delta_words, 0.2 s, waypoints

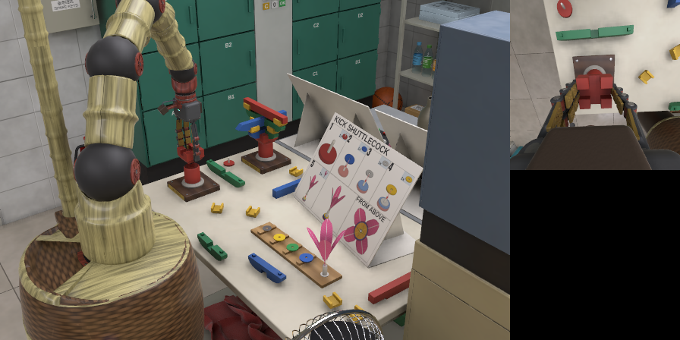R -234 845 1708, 0 100 -1, 57 -1 -82, 63. Base. Camera 983, -1 47 88, 100 3 0

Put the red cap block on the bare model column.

R left 2 down 6 close 7 B501500500
